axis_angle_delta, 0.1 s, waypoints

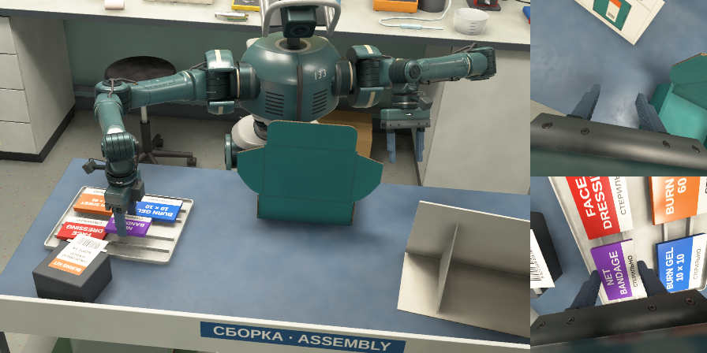R 495 -470 62, -1 0 -100, -95 31 1, 60. L 438 213 159, 48 0 -88, -1 -100 0, 58. Base. Camera 1681 -361 1013, -81 14 -57, 15 99 3

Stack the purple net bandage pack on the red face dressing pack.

right position: -1.1 -3.7 0.1; rotation: -0.02 -0.14 -0.99 0.5; gripper: 5.7
left position: -0.1 0.0 -0.1; rotation: 0.54 -0.69 -0.49 0.2
base: 0.0 0.0 0.0
